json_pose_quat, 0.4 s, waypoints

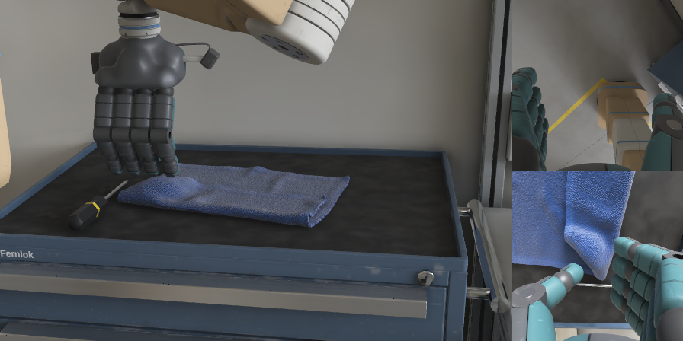R 387 -500 83, 1 -1 -100, -71 71 -1, 41, tips 0 -35 180, 43 32 183, 14 32 183, -14 32 183, -43 32 183. L 652 241 98, 0 0 -100, 0 -100 0, 156, tips 0 97 180, 43 -93 183, 14 -93 183, -14 -93 183, -43 -93 183. Camera -586 -41 407, 79 -53 -32, -56 -82 -3
{"right": {"position": [0.387, -0.500, 0.083], "rotation": [0.002, -0.382, 0.924, -0.004], "gripper": 0.041, "thumb": [0.000, -0.035, 0.180], "index": [0.043, 0.032, 0.183], "middle": [0.014, 0.032, 0.183], "ring": [-0.014, 0.032, 0.183], "little": [-0.043, 0.032, 0.183]}, "left": {"position": [0.652, 0.241, 0.098], "rotation": [0.001, -1.000, 0.000, 0.001], "gripper": 0.156, "thumb": [0.000, 0.097, 0.180], "index": [0.043, -0.093, 0.183], "middle": [0.014, -0.093, 0.183], "ring": [-0.014, -0.093, 0.183], "little": [-0.043, -0.093, 0.183]}}

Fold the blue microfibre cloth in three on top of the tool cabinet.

{"right": {"position": [0.366, -0.512, 0.105], "rotation": [0.001, -0.383, 0.924, -0.003], "gripper": 0.043, "thumb": [0.000, -0.036, 0.181], "index": [0.043, 0.033, 0.183], "middle": [0.014, 0.033, 0.183], "ring": [-0.014, 0.033, 0.183], "little": [-0.043, 0.033, 0.183]}}
